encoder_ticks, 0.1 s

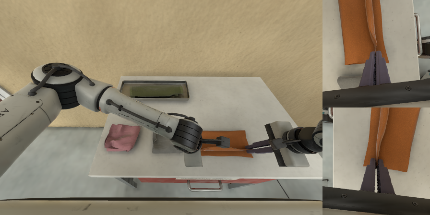R joints 92 96 -118 132 67 -58 -48, 322 -365 825, 21 9 -97, 98 -2 21, 6. L joints 81 0 -106 108 57 -65 27, 321 -136 827, 20 -31 -93, -98 -3 -20, 2. Torso joints 366. Base. Head 0 52. Camera 145 0 1328, 62 0 -79, 0 -100 0
3094,3136,704,3548,2812,1386,1500,6,2972,2051,838,3281,2700,1304,2352,2,366,0,0,2048,2049,2639

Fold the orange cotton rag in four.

3095,3104,713,3519,2865,1354,1481,18,2966,2063,848,3265,2747,1323,2311,18,366,0,0,2048,2049,2640
